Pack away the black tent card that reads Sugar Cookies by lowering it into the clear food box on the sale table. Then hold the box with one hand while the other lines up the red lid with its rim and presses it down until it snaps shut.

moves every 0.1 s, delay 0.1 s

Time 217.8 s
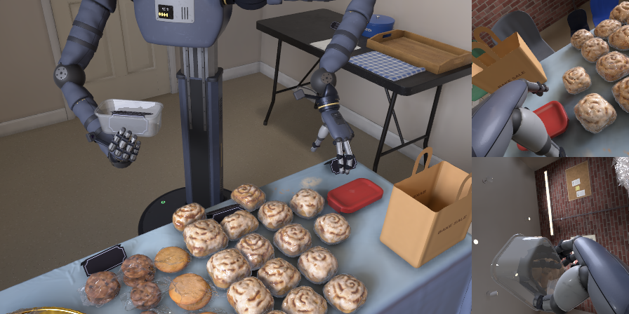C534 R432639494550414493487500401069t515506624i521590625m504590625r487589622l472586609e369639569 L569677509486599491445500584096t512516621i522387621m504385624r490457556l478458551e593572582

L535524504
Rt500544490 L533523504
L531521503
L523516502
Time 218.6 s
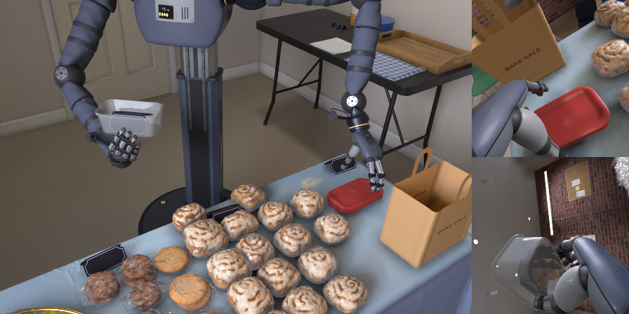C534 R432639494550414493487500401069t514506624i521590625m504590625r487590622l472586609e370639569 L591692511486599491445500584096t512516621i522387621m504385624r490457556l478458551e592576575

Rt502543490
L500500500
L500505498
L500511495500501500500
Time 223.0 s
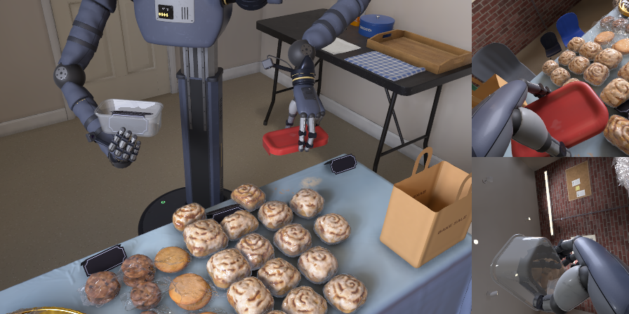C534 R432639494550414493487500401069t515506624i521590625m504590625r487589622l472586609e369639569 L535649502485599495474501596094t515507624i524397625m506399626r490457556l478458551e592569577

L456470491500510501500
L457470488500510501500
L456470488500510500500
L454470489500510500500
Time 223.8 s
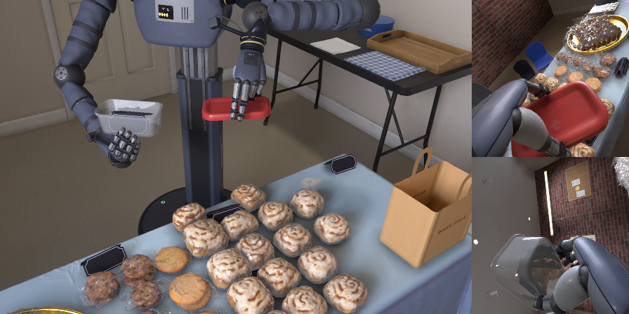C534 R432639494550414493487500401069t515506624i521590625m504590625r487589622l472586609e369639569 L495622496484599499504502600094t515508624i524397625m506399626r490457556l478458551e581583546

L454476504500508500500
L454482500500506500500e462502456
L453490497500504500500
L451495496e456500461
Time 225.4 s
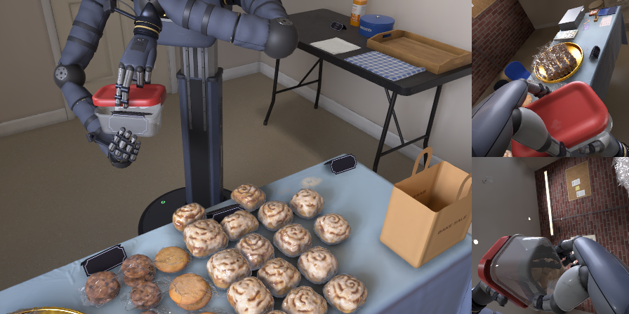C534 R432639494550414493487500401069t515506624i521590625m504590625r487589622l472586609e370639569 L435616493484599501513502599094t515508624i524397625m506399626r490457556l478458551e525586507

hold
L500500500502500502500
L501501499504500504500
L502503498505500506500
L503504497506500507500
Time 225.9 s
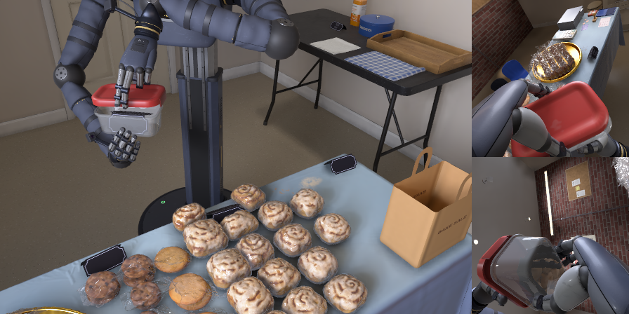C534 R432639494550414493487500401069t515506624i521590625m504590625r487589622l472586609e370639569 L435616493480598504514498599094t515508624i524397625m506399626r490457556l478458551e527588508

L502504497507499508500t500467503
L502505498507499507500
L501508499504500505500
L500510500502500503500e506505503
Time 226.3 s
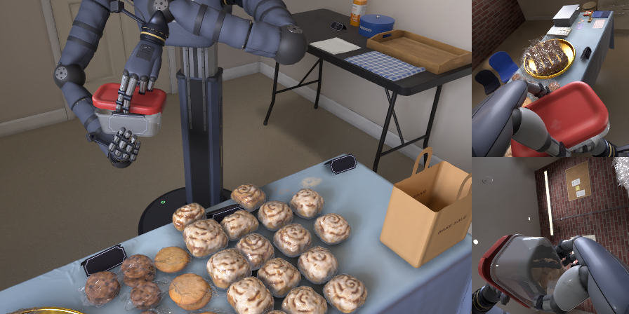C534 R432639494550414493487500401069t515506624i521590625m504590625r487589622l472586609e370639569 L436618492470594513513490599094t514508624i524397625m506399626r490457556l478458551e532593510

L499509501e502502501
L498508502
L497505504
L495502506
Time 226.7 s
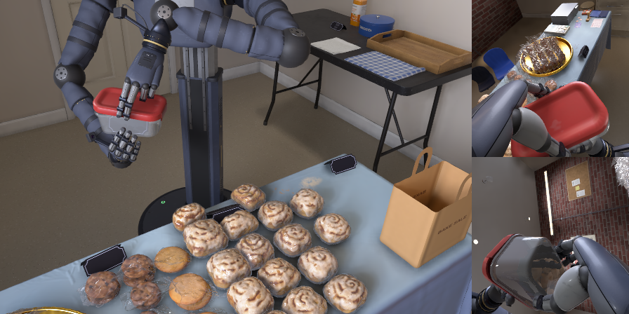C534 R432639494550414493487500401069t515506624i521590625m504590625r487589622l472586609e369639569 L435622492468594514513489599094t514508624i524397625m506399626r490457556l478458551e533594510

L495501507
L495501506500500499500
L496502505500501496500
R500500499500500500500 L497504503499501493500t504468503i498518503
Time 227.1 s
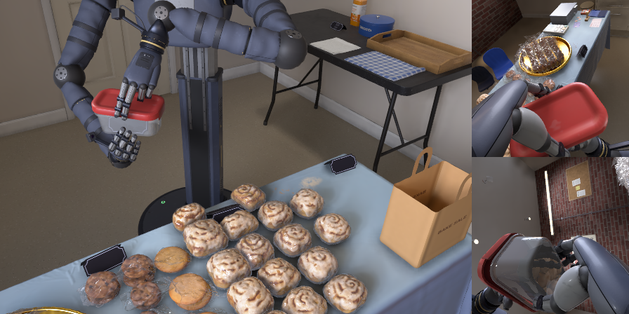C534 R432639495550414494487500401069t515505624i522589625m504590625r487589622l472586609e369639569 L433623494471595514513490599094t512507624i524397625m506398626r490457556l478458551e530594509

L497505502498501492500
L498505502498501492500
L500505502495501495500
L501505502492501498500
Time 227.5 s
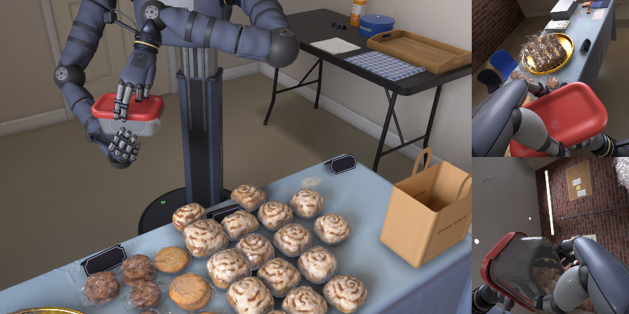C534 R431639494550414494487500401069t515505624i521590625m504590625r487589622l472586609e370639569 L433625494481598509514493599094t513507625i524397625m506398626r490457556l478458551e525592508

L501504502493500500500
R501498500 L501503502495500501500
hold
hold
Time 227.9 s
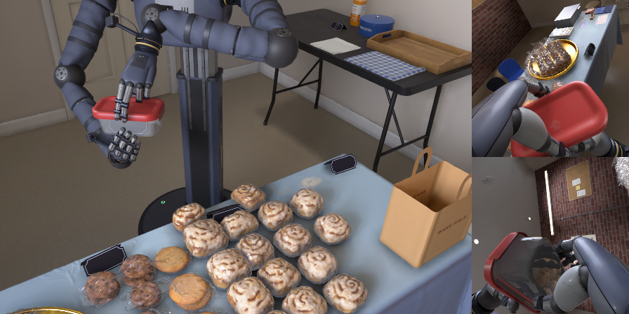C534 R432639494550414494487499401069t514506624i521590625m504590625r487589622l472586609e370639569 L433626495480598502514501599094t514507625i524397625m506398626r490457556l478458551e526593508

hold
Rt504545490i499476498m499487499r501494500 L500503500
L500504500
L501507500
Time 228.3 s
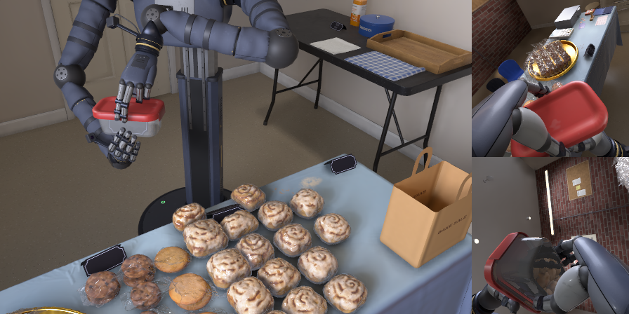C534 R432639494550414494487499401069t514506624i521590625m503590625r488589622l472586609e370639569 L433626495480598502514501599094t514507625i524397625m506398626r490457556l478458551e526593508

L501509500
L501510500
L501511500
L501512500499499499500
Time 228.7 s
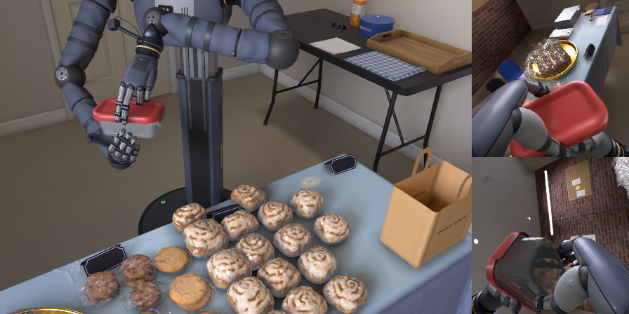C534 R431640494550414494487500401069t513506624i520590625m503590625r488590622l472586609e370639569 L433628494480598501514502599094t515508624i524397625m506399625r490457556l478458551e526594509

Rt506544491i500475498 L501512500
Rt505544490i500476498m501487498r500494500 Lt501465503
L501508500
L501503500
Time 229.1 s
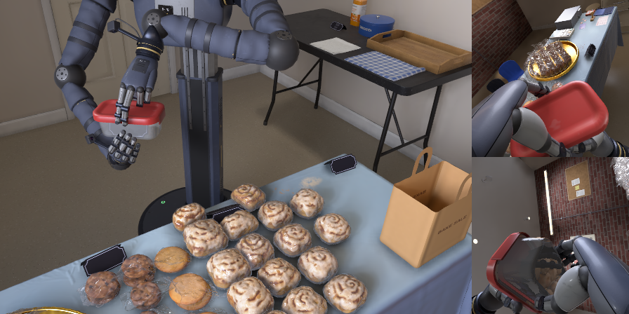C534 R431640494550414494488500401069t512507624i520591625m503591625r487591622l472586609e370639569 L433628494480598501514502599094t514508624i524398625m507399625r490457556l478458551e526595509

L501498501e500496499
L501497501e500495499
L501498500e500496499
hold
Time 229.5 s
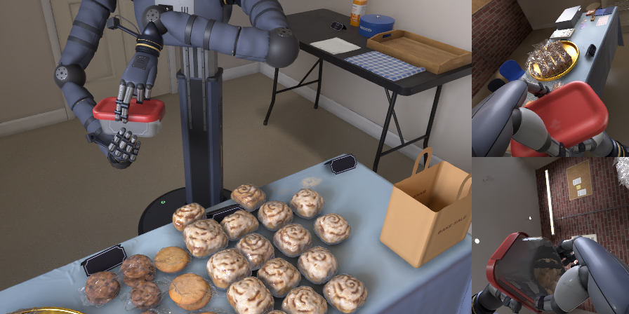C534 R432639494550413495488499401069t513507624i520591625m503591625r487590622l472586609e370639569 L433626494480598501514502599094t514507624i524398625m506399625r490457556l478458551e526592508

L500501500
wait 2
Rt501523498i500487500m501493500r500497500
Rt499500500i500499500m500499500r500500501
Rt500499500i500502500m500501500r500502500l500502500
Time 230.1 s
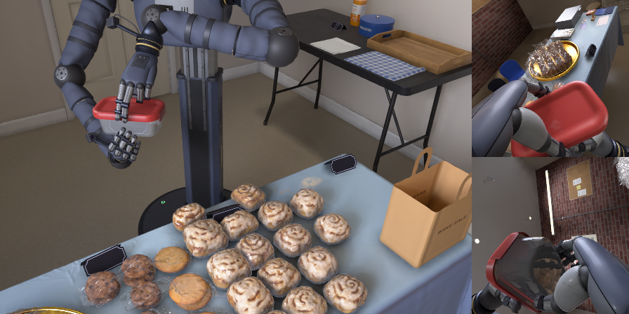C534 R432639494550414494487499401070t513506624i520591625m503591625r487591622l472586609e370639569 L433626494481598501514502599094t514507624i524398625m506399626r490457556l478458551e526592508

Rt500498500i500503500m500503500r500503500l500503500
Rt501498500i500504500m500504500r500504500l500503500
Rt501491499i500507500m500508500r500507500l500506498
Rt501487499i500508500m500511500r500511500l500508496
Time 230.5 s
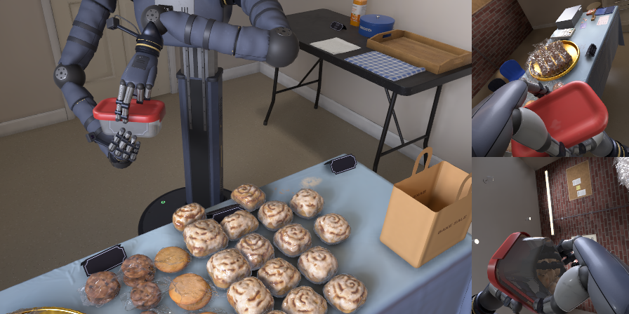C534 R432638494550413494487500401078t513502624i520595625m503595625r487595622l472590609e370639569 L433627494481598501514502599094t514507624i524398625m506399626r490457556l478458551e526592508

Rt501491500i501504501m501506500r501506500l500510496
Rt501497501i501500500m501500500r501501500
Rt501502501m501497500
Ri500499500
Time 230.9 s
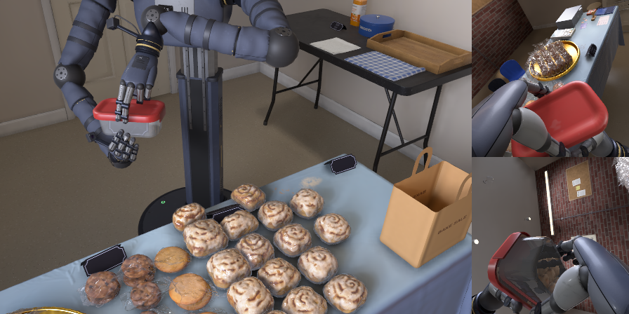C534 R432639494550414494487500401094t514491624i521600626m504602625r488602622l472599605e370639569 L433627494481598500514502599094t514507624i524398625m506399626r490457556l478458551e526592508

Rm500499500
hold
L500498500
R500500500 L500495500
L500490500
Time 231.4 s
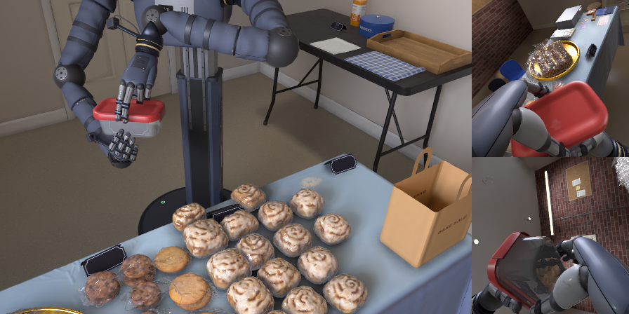C534 R432639494550414494487500401091t515494624i521600626m504600625r488601622l472599605e370639569 L433626494481598500514502599094t514507624i524398625m506399626r490457556l478458551e526592508

R498503500 L503485501
R496506501 L508482503500499500500t503466503
R494510502 L518484505500498500500
R492515502 L528490508500497500500
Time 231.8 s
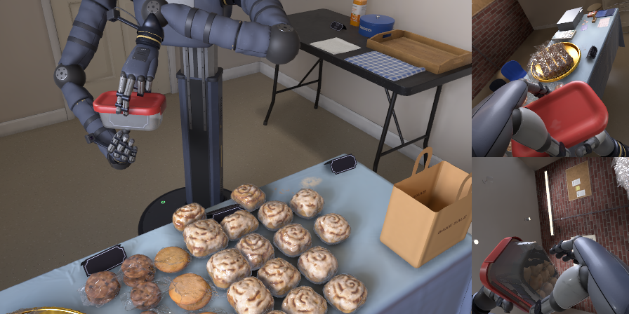C534 R430641494550414494487500401091t515494624i521600626m504600625r488601622l472599605e370639569 L437619495481598500512502599094t515507625i524398625m506399626r490457556l478458551e529589508

R490516504 L536497511501495500500
R487514507 L542504513501494500500
R484511511 L544510514500493500500e540502515
R482506515 L544516514500492500500t500466503
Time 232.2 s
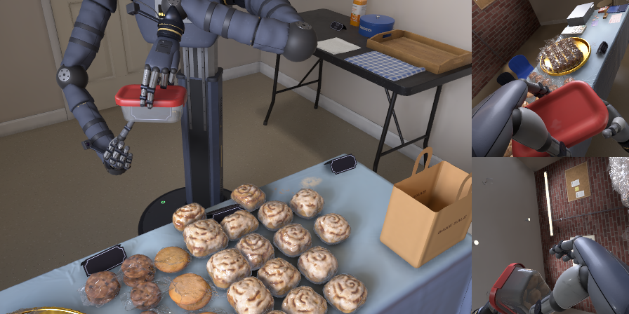C534 R425647496550414494487500401091t515494624i521600626m504600625r488601622l472599605e370641572 L452620500480598499505502600094t515507625i524398625m506399626r490457556l478458551e544590513

R481502518 L541521509500492500500
R480501520 L536524501500492500500
R481500519 L534527494501491499500
R483500517 L535528491501490499500
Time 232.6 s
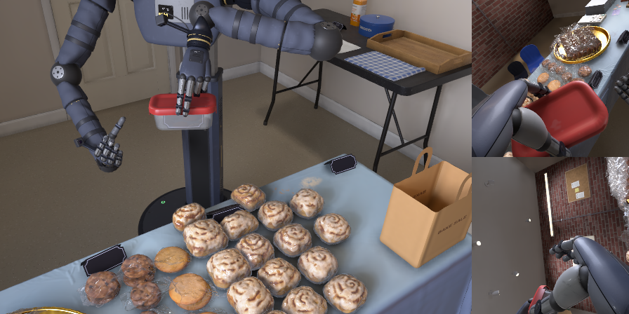C534 R416648505550414494487500401091t515494624i521600626m504600625r488601622l472599605e361639578 L472631502480598496490502600094t514507624i524398625m506399626r490457556l478458551e559594523

R487500513 L538527491500490500500
R491500509 L541527494500491500500e533498531
R495500505 L545527497500491500500e533491533
R499500502 L549527500500491500500
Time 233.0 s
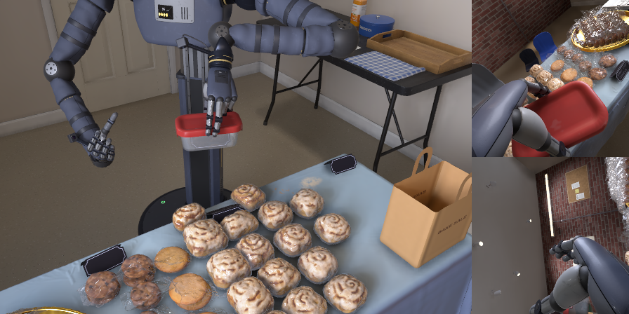C534 R411648510550414494487500401091t515494624i521600626m504600625r488601622l472599605e357638581 L490643499481598494476501597094t514507624i524398625m506399626r490457556l478458551e573593537

L552527504500490500500
L554527510500490500500
L554527516500491500500
L554527522500491500500
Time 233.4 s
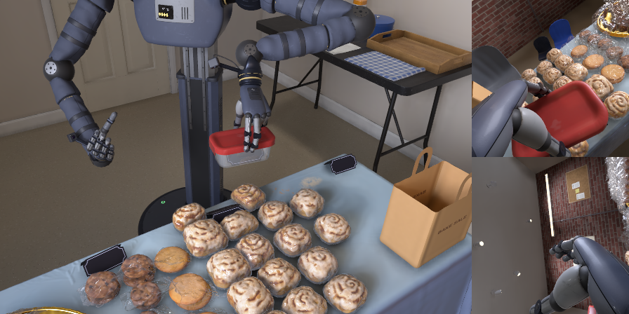C534 R412648510550414494487500401091t515494624i521600626m504600625r488601622l472599605e357638581 L510654502482598492464501593094t514507624i524398625m506399626r490457556l478458551e586586556

L551527529500491499500
L546527535500491499500
L537527539500492500500
L528528542500494500500
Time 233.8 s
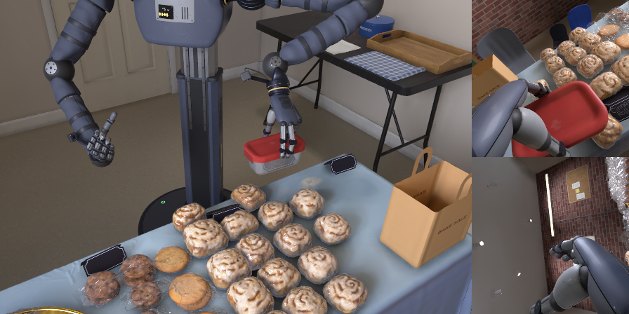C534 R412648510550414494487500401091t515494624i521600626m504600625r488601622l472599605e358638581 L533668517483598489451501587094t514507624i524398625m506399626r490457556l478458551e591576569

L522528535
L521528520500499500500
L519528508501499500500
L513528503
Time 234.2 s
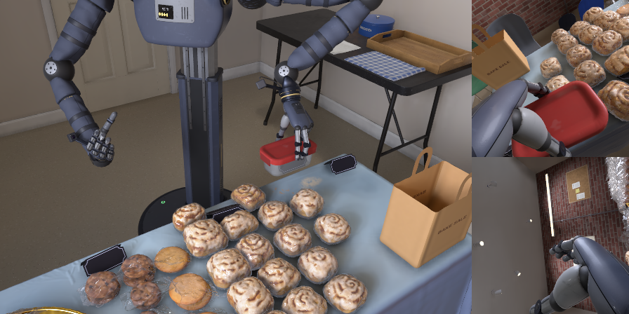C534 R412648510550414494487500401091t515494624i521600626m504600625r488601622l472599605e358638581 L542679528484598489448501585094t514507624i524398625m506399626r490457556l478458551e591577570

L506525501
L502522501
L500518501
L500513501
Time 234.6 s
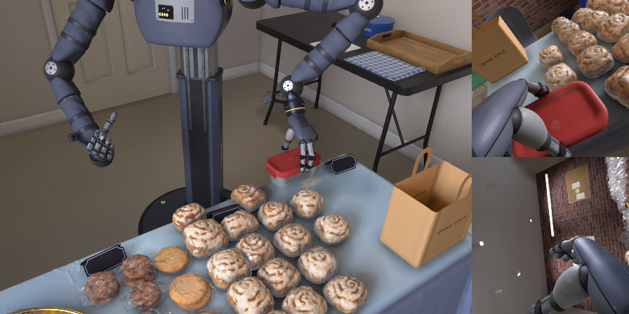C534 R412648510550414494487500401091t515494624i521600626m504600625r488601622l472599605e358638581 L544691528484598489448501585094t514507624i524398625m506399626r490457556l478458551e590584566

L500508500
L500504500
Lt500466503
hold
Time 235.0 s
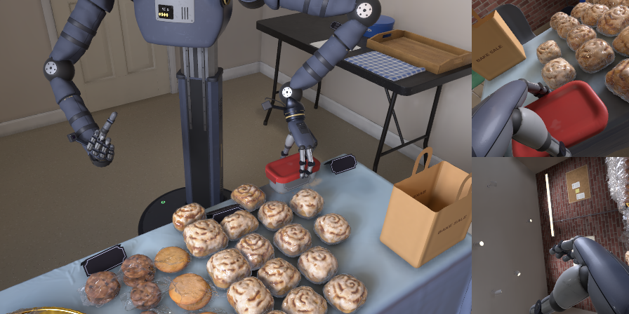C534 R411648510550414494487500401091t515494624i521600626m504600625r488601622l472599605e358638581 L544693528484598489448501585094t514507624i524398625m506398626r490457556l478458551e590585566

hold
Lt496509497i501489496m500489499
Lt495514494i502487495m501487497
Lt496519492i502488495m501487497
L500501500499500500500t499508497i500492497m500491498
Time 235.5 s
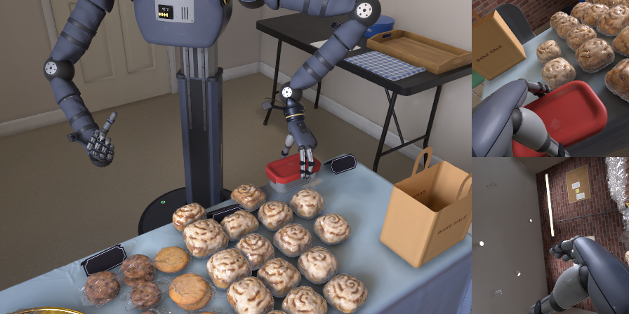C534 R412648510550414494487500401091t515494624i521600626m504600625r488601622l472599605e358639581 L544693528484598489448501585096t510517621i525387621m507388624r490457556l478458551e590586566

Lt500498501i498500499m498497500
Lt500493503i497502501m498501501
Lt500495502i498502501
Lm499502501
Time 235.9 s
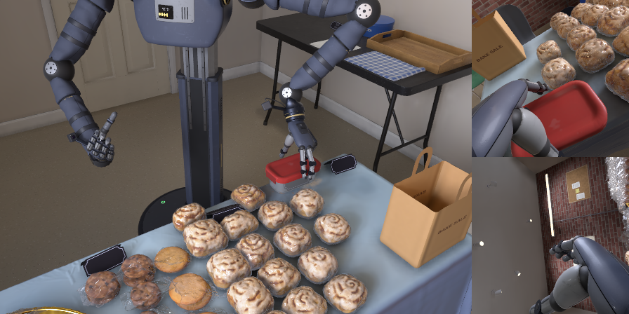C534 R412648510550414494487500401091t515494624i521600626m504600625r488601622l472599605e358639581 L544693528484598489448501585096t510518621i523387621m505384624r490457556l478458551e589586565

Li499500500
hold
hold
L500495500
L501489500
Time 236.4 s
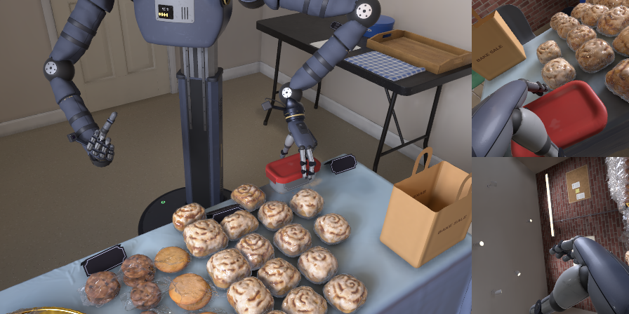C534 R412648510550414494487500401091t515494624i521600626m504600625r488601622l472599605e358639581 L544692528484598488448501585096t510516621i522387621m504385624r490457556l478458551e590585566

L501481501
L499474501
L493469500
L487466496
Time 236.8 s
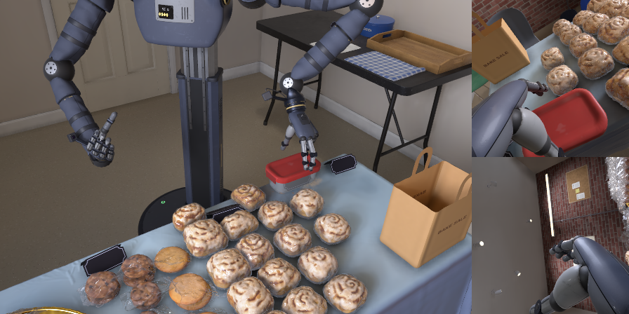C534 R412648510550414494487500401091t515494624i521600626m504600625r488601622l472599605e358639581 L543682528484598488448501585096t510516621i522387621m504385624r490457556l478458551e591577569

L488465486
L489466480
L485474493
L483485507
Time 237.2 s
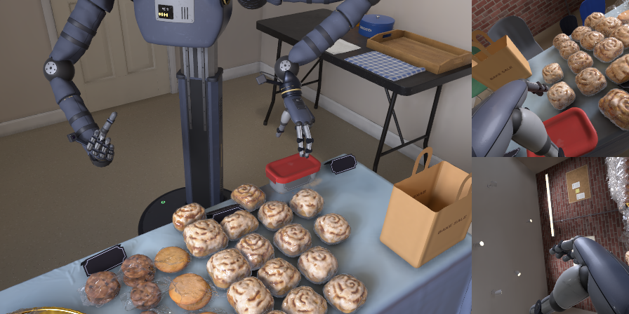C534 R411648510550414494487500401091t515494624i521600626m504600625r488601622l472599605e358639581 L538668523484598489448501585096t510516621i522387621m504385624r490457556l478458551e592572572

L488494508
hold
L500500500
hold
